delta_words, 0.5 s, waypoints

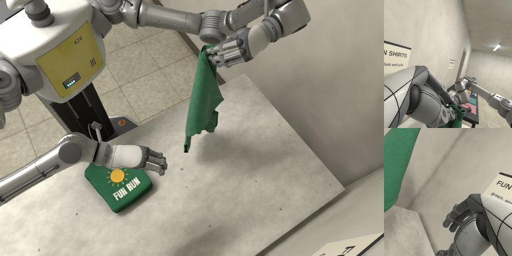R -89 792 285, 50 86 -5, 86 -50 -9, 43, tips 14 21 134, 25 80 136, 7 80 135, -11 81 131. L 73 551 514, -86 51 2, 24 38 89, 0, tips 17 -42 135, 25 -57 136, 6 -54 136, -12 -51 132. Base. Camera 1165, 3 89 46, 100 -3 0

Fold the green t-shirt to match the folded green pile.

R right 0 close 1t500501500m500499500 L left 16 down 1 tipaway 1 cw 13 tipright 2t506457476i494524488m499514491r500500500
